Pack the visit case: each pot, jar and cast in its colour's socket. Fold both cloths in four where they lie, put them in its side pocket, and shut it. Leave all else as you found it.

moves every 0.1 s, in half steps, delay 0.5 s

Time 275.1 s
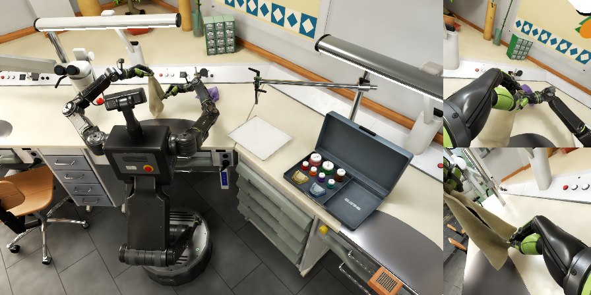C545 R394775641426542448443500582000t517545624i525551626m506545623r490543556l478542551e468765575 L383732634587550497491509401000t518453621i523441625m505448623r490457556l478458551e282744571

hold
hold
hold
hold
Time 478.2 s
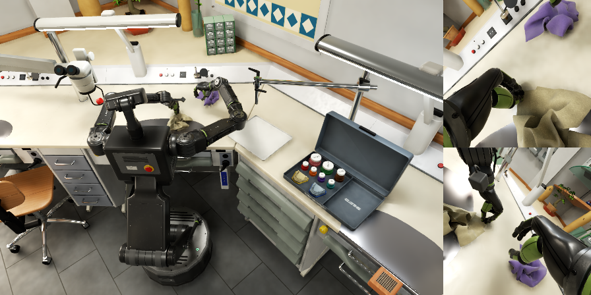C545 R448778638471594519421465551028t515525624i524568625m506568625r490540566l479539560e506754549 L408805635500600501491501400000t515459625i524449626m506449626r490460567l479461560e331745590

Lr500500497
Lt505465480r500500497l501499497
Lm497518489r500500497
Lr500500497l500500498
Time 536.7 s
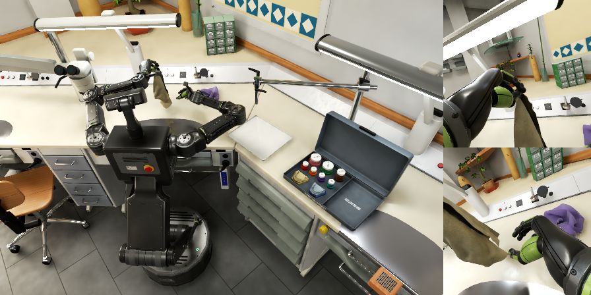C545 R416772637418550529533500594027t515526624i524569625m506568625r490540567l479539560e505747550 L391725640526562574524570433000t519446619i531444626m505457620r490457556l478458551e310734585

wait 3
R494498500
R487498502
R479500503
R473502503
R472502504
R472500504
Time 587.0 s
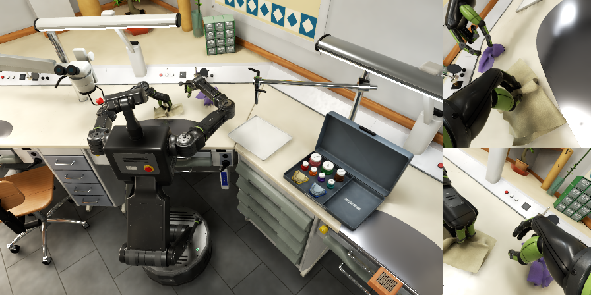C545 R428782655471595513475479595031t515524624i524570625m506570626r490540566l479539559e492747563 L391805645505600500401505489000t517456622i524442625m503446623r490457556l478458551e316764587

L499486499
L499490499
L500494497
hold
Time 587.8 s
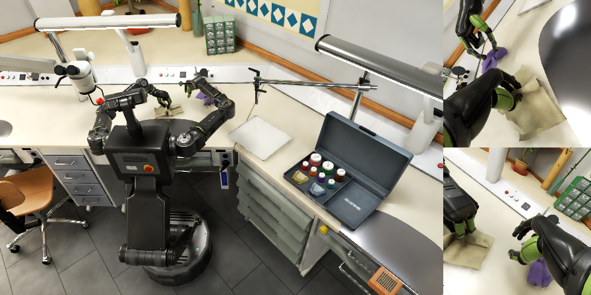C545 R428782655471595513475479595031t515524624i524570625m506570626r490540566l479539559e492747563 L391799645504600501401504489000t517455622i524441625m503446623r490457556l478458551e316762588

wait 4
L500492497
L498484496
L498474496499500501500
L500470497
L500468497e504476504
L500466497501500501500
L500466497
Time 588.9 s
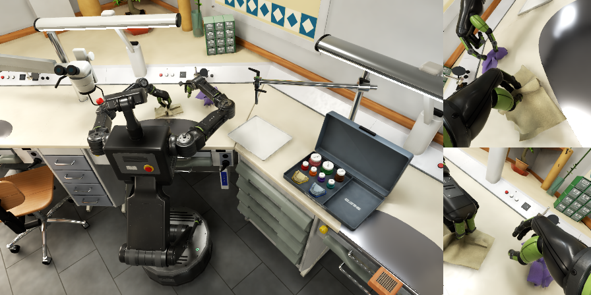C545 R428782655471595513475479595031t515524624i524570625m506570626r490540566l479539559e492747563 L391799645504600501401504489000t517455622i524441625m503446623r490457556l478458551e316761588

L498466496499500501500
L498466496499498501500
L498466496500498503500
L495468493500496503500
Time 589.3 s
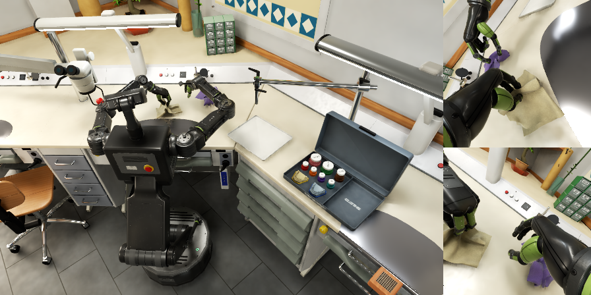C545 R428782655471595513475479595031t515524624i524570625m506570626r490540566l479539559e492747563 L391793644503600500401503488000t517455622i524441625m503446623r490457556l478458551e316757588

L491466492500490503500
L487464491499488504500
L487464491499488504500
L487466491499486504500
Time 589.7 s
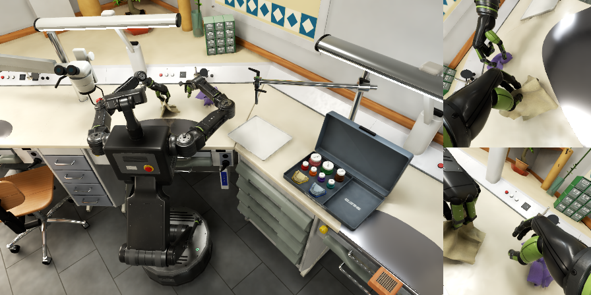C545 R428782655471595513475479595031t515524624i524570625m506570626r490540566l479539559e492747563 L391786644502600500401502488000t517455622i524441625m503446623r490457556l478458551e317753589

L488468489499486504500
L487470491499486504500
L487476491497482503500
L487488491496478504500
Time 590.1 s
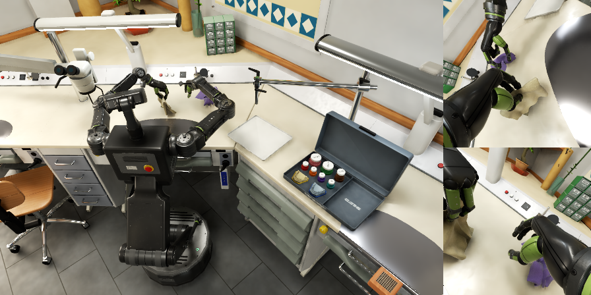C545 R428782655471595513475479595031t515524624i524570625m506570626r490540566l479539559e492747563 L389779643499600499402499481000t517455622i524441625m503446623r490457556l478458551e315749588

L488494492495476506500
L488498492493474505500e488484495
L488500492493474505500e488484495
L487498491493474505500e494490497
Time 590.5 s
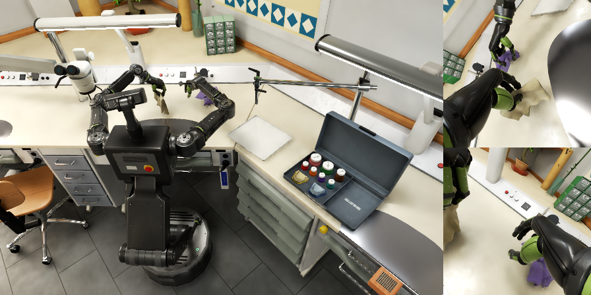C545 R428782655471595513475479595031t515524624i524570625m506570626r490540566l479539559e492747563 L386773641496600498405496470000t517455622i524441625m503446623r490457556l478458551e312746587

L487500491495474506500
L487500491493472507500
L487496491493474505500
L487500491493474505500
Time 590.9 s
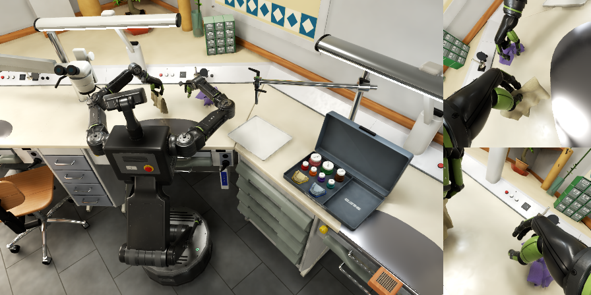C545 R428782655471595513475479595031t515524624i524570625m506570626r490540566l479539559e492747563 L383772640494600493412491453000t517455622i524441625m503446623r490457556l478458551e309743586

L487500491495474506500
L488498492495474506500
L487498491492474506500
L487500491492474506500
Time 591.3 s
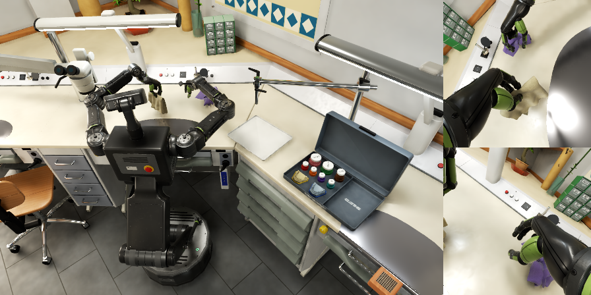C545 R428782655471595513475479595031t515524624i524570625m506570626r490540566l479539559e492747563 L381772638492599487424485437000t517455622i524441625m503446623r490457556l478458551e307741586

L487500491495474506500i496517493
L487500491495472506500
L487498491493472505500
L488498492493474505500
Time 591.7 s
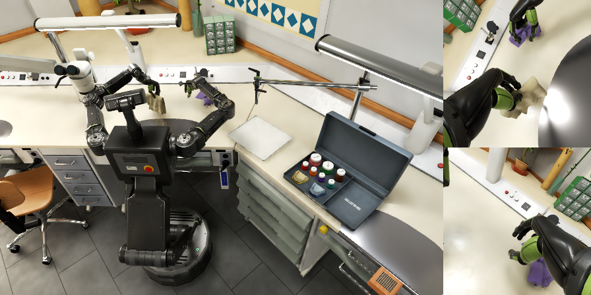C545 R428782655471595513475479595031t515524624i524570625m506570626r490540566l479539559e492747563 L378773636491598480438479424000t517455622i524441625m503446623r490457556l478458551e306739585

L487500491492474506500
L487500491493474507500
L487500491495474506500e504486501
L487498491493474505500
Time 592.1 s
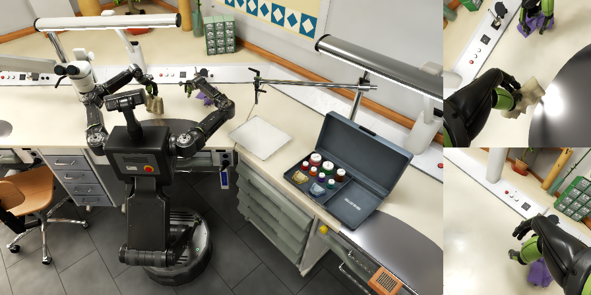C545 R428782655471595513475479595031t515524624i524570625m506570626r490540566l479539559e492747563 L375773635492596474456473415000t516455622i522440625m503447623r490457556l478458551e306738585

L485498492493476505500
L490502493496482504500
L494498495497488503500
hold
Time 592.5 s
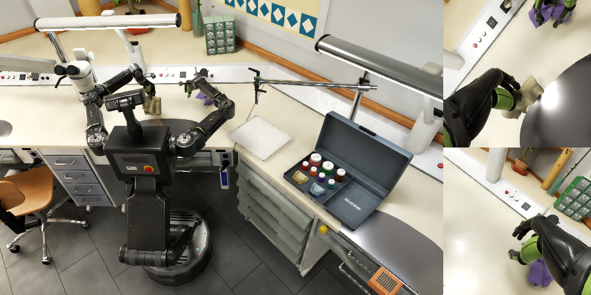C545 R428782655471595513475479595031t515524624i524570625m506570626r490540566l479539559e492747563 L372773633494594467475467409000t517455622i522440625m503447623r490457556l478458551e306736585

hold
L500498497500500500500
hold
hold
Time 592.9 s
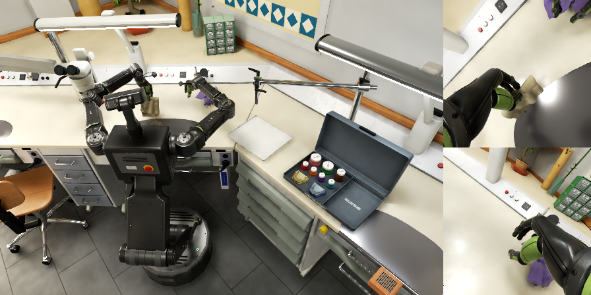C545 R428782655471595513475479595031t515524624i524570625m506570626r490540566l479539559e492747563 L370774632496593463490463408000t517454622i522440625m503447623r490457556l478458551e306735584

hold
hold
hold
L499498499
hold
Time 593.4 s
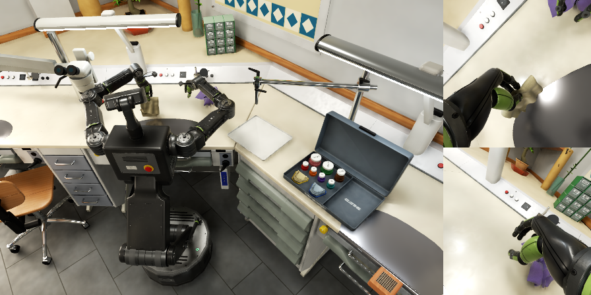C545 R428782655471595513475479595031t515524624i524570625m506570626r490540566l479539559e492747563 L370773632497593462492462408000t517454622i522440625m503447623r490457556l478458551e307735584

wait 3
L500502500
L500506506497500500500
L501510511
L499512516494500500500
L501514517494500500500
L501514517
L502512518497500500500
L501508520
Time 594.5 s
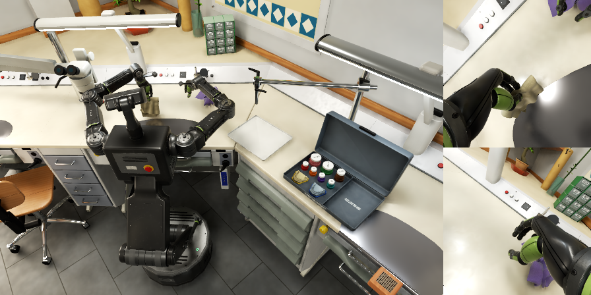C545 R428782655471595513475479595031t515524624i524570625m506570626r490540566l479539559e492747563 L370775633497592461492461408000t517454622i522440625m503447623r490457556l478458551e308735585

L500506521
L501506520
L501506520
L500506521
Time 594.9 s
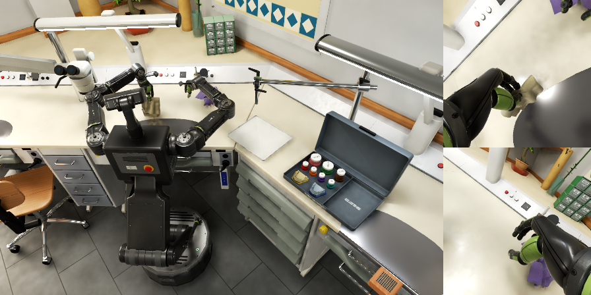C545 R428782655471595513475479595031t515524624i524570625m506570626r490540566l479539559e492747563 L370778637496591458492458410000t517454622i522440625m503447623r490457556l478458551e312737587

L500508521
L501508520
L501506520
L501506520
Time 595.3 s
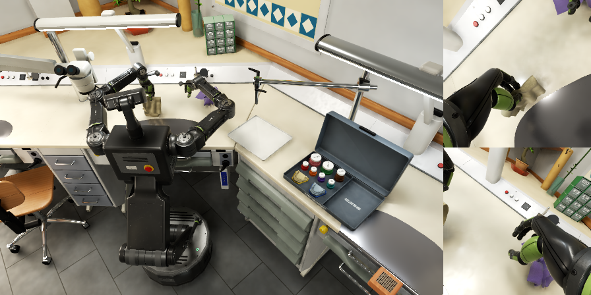C545 R428782655471595513475479595031t515524624i524570625m506570626r490540566l479539559e492747563 L371780642496590457492457410000t517454622i522440625m503447623r490457556l478458551e316738588

L501504514
L500502508
hold
hold
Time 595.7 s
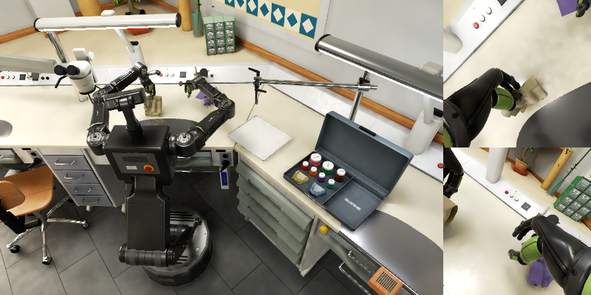C545 R428782655471595513475479595031t515524624i524570625m506570626r490540566l479539559e492747563 L371782647496590457492457410000t517454622i522440625m503447623r490457556l478458551e320739589

hold
hold
hold
hold
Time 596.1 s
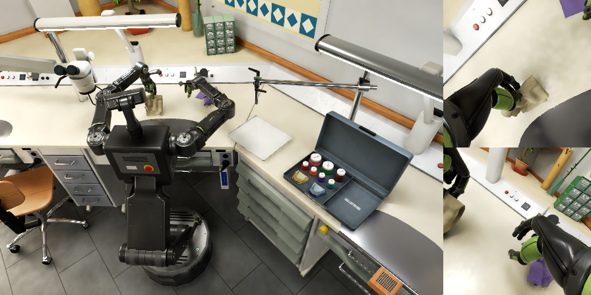C545 R428782655471595513475479595031t515524624i524570625m506570626r490540566l479539559e492747563 L372783650496590457492457410000t517454622i522440625m503447623r490457556l478458551e323739589

L499500501
L499504507503500500500
L501510514
L500514518503500500500
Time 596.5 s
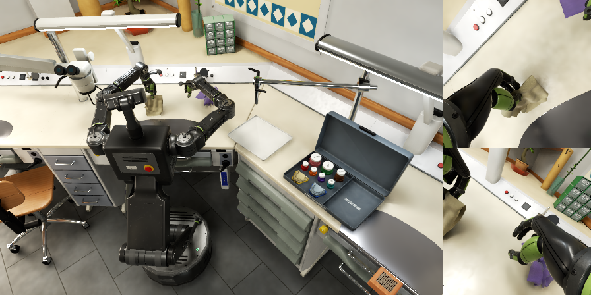C545 R428782655471595513475479595031t515524624i524570625m506570626r490540566l479539559e492747563 L372783650496590458492457410000t517454622i522440625m503447623r490457556l478458551e323739589

L501516520503500500500
L501514520504500498500
L501514520
L501514520504500501500
L501516520504500501500
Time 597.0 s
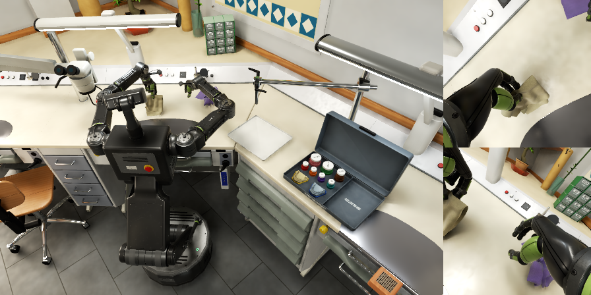C545 R428782655471595513475479595031t515524624i524570625m506570626r490540566l479539559e492747563 L372784653496591459492459409000t517454622i522440625m503447623r490457556l478458551e326740590

L500516518506500500500
L501516514508500500500
L499514513510498498500
L498514511511498499500
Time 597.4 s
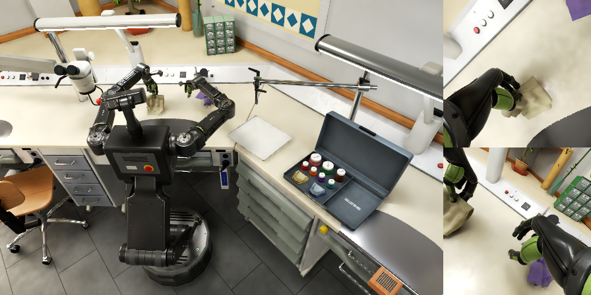C545 R428782655471595513475479595031t515524624i524570625m506570626r490540566l479539559e492747563 L372788658497592460492460409000t517454621i522440625m503447623r490457556l478458551e332742590

L498516511511500499500
L499516510511500499500
L499516510511500499500
L499516510511500499500
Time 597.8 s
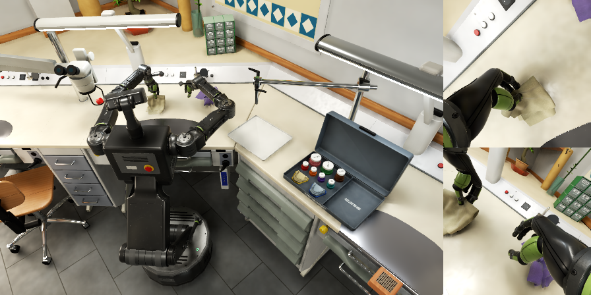C545 R428782655471595513475479595031t515524624i524570625m506570626r490540566l479539559e492747563 L373792663497594465491465407000t517454621i522440625m503447623r490457556l478458551e334744590

L499514510510500498500e497506500
L499514510510500498500e497506500
L499512507511500499500i498519492e493510502
L499512504508500500500e496510502
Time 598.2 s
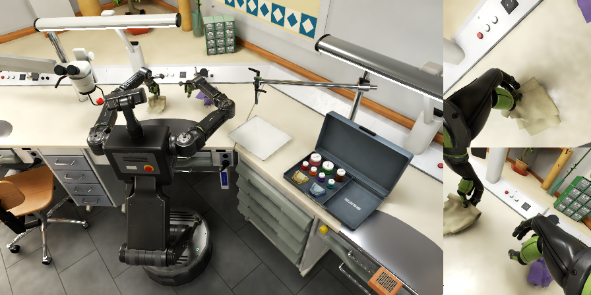C545 R428782655471595513475479595031t515524624i524570625m506570626r490540566l479539559e492747563 L373796666497596472492472404000t517454621i522440625m503447623r490457556l478458551e331747590

L499504501
L499500499503500500500
hold
hold
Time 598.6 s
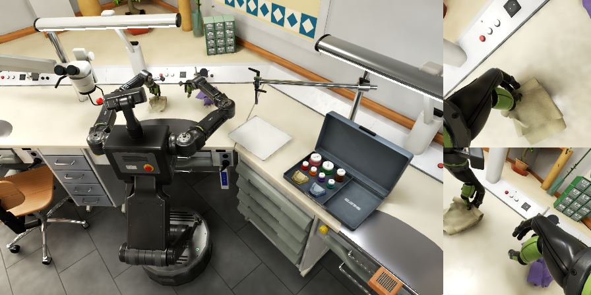C545 R428782655471595513475479595031t515524624i524570625m506570626r490540566l479539559e492747563 L373800669498598479491479403000t517454621i522440625m503447623r490457556l478458551e329748590

hold
hold
hold
hold
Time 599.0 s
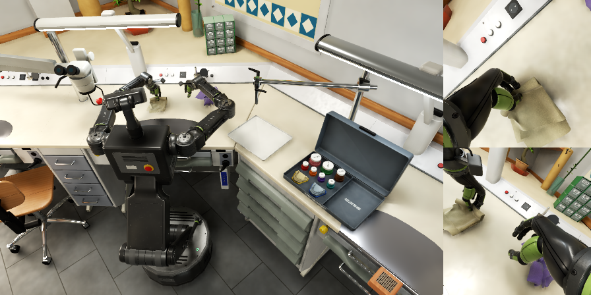C545 R428782655471595513475479595031t515524624i524570625m506570626r490540566l479539559e492747563 L373801670498598483491483402000t517454621i522440625m503447623r490457556l478458551e328749590

hold
L498498496503500500500t502480490i499515494m503508495
L498500496507500498500t501483492i499513495m502506496
L498500493508500500500t500489496i499511497m502504498r500501502l501501501
L498500493508500500500t498502500i499504498m501498500r500502506l501502505
L498500493508500500500t497511503i499500500m501494502r501503507l501502508
L498502493507500498500t497515502i500497500m501491502r500501507
L498500496504500498500t498514502i500495501
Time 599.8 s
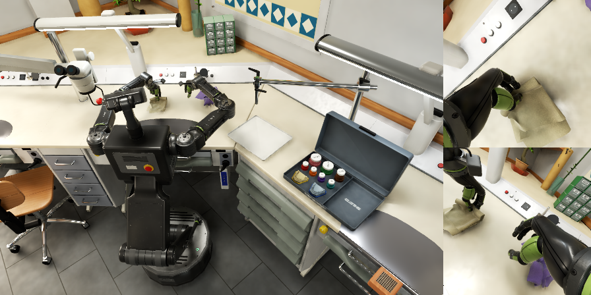C545 R428782655471595513475479595031t515524624i524570625m506570626r490540566l479539559e492747563 L373801670498599484491484402000t518455622i524440625m505446623r490457555l478458551e326749590

L497498497503500500500t499508500i500495500m500495500r500500502l500500502
Li500496500m500497500r500500502
L500498497t500503500i500495500m500496500
L500498497503500500500
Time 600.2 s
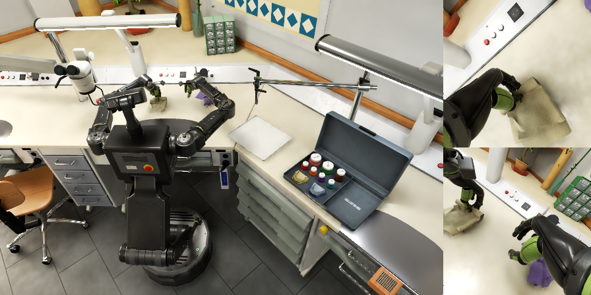C545 R428782655471595513475479595031t515524624i524570625m506570626r490540566l479539559e492747563 L373802669499600490491490401005t516461624i523441625m506442625r490460562l479461557e322749590

L500498497t500505500i500495500m500495500
Li500497500
L500498497501500499500t500505500i500496500m500495500
L500498497503500500500i500497500
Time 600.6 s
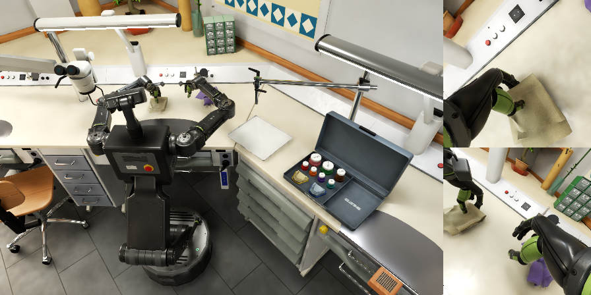C545 R428782655471595513475479595031t515524624i524570625m506570626r490540566l479539559e492747563 L373802669499600492491492401022t515472624i524435625m506435625r490460566l479461560e321749590

L499498499t500505500i500495500m500496500
Li500497500
L499498499503500500500t501505500i500496500m500496500
Li500497500
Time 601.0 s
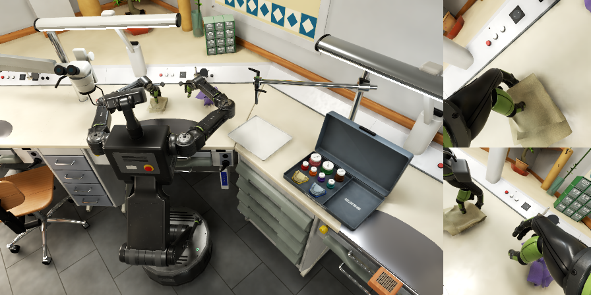C545 R428782655471595513475479595031t515524624i524570625m506570626r490540566l479539559e492747563 L373802669499600493491493401032t515477624i524430626m507430625r490460566l479461560e320750589

Lt500505500i500495500m500495500
L500498497501500499500t500503500
hold
hold
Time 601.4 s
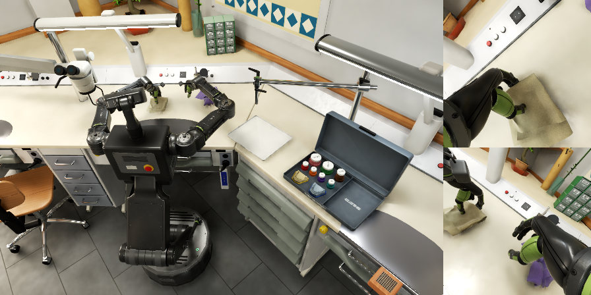C545 R428782655471595513475479595031t515524624i524570625m506570626r490540566l479539559e492747563 L373802669499600495491494401042t514481624i524425626m507425625r490460566l479461560e320750589

L497498497
hold
hold
hold
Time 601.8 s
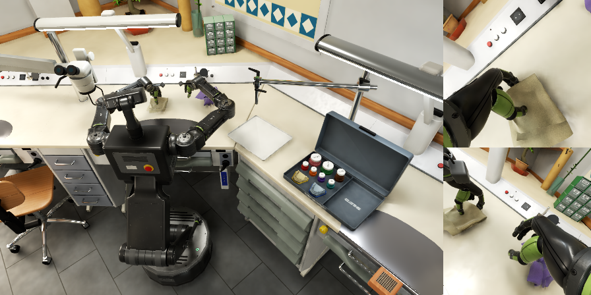C545 R428782655471595513475479595031t515524624i524570625m506570626r490540566l479539559e492747563 L373802669500600496491496400051t515486624i524420626m507420626r490460566l479461560e319750589

hold
L500496500
L499492504
L500486508
L502482510
L505474507503502500500
L504468504
L506460500504504501500
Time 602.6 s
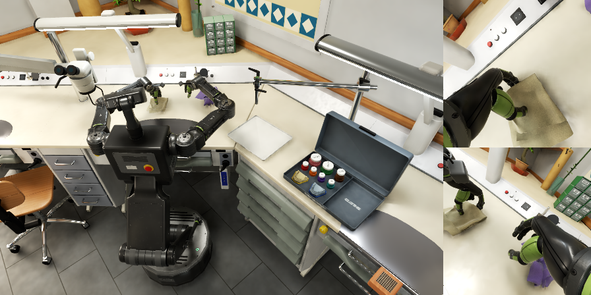C545 R428782655471595513475479595031t515524624i524570625m506570626r490540566l479539559e492747563 L373802670500600496491496400052t515486624i524420626m507420626r490460566l479461560e320750589

L508458497506506500500t500499500i500501500m500501500
L512456492505508497500e494480497
L515458486505508494500t500496500i500504500m500504500e490478496
L521460479507510490500t500492499m500504499r500500499l500500499e478490494
